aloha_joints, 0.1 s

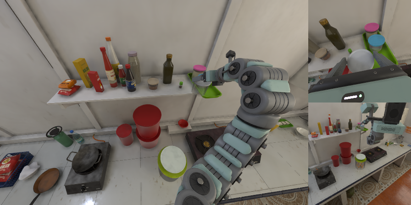R joints 53 25 28 21 -118 37 -7, 392 -649 945, 58 -54 -61, -69 -73 0, 97. Torso joints 599. Base. Camera 273 -64 1253, 47 -56 -68, -77 -64 0
[0.926, 0.442, 0.485, 0.371, -2.054, 0.649, -0.123, 0.88, 0.599, 0.000, 0.000, 0.000]

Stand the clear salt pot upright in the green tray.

[0.919, 0.463, 0.455, 0.332, -2.227, 0.635, -0.236, 0.81, 0.599, 0.000, 0.000, 0.000]
